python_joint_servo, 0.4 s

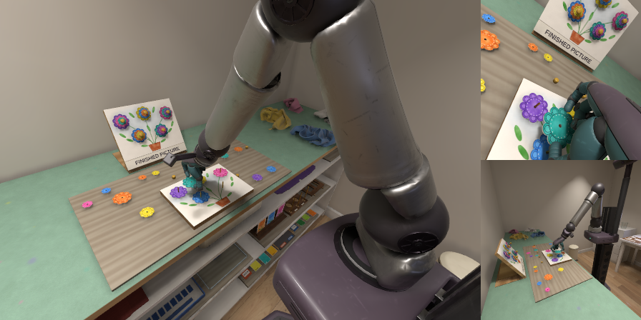R joints -51 38 -30 114 -18 -2 48, 515 192 83, 0 0 -100, 100 5 0, 30, tips 16 16 108, 16 77 108, 6 44 70, -10 40 62, -21 39 56. Torso joints 743. Base. Camera -3 366 542, 69 -47 -56, -51 -86 9
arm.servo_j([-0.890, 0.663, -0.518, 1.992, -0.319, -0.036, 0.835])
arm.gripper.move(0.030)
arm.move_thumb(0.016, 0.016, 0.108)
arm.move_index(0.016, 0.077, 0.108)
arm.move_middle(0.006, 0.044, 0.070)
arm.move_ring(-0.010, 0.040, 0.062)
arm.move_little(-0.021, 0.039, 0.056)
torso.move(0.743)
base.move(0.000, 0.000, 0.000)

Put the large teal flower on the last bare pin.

arm.servo_j([-0.664, 0.603, -0.489, 2.103, -0.392, -0.138, 0.767])
arm.gripper.move(0.015)
arm.move_thumb(0.016, 0.020, 0.107)
arm.move_index(0.017, 0.073, 0.107)
arm.move_ring(-0.010, 0.041, 0.062)
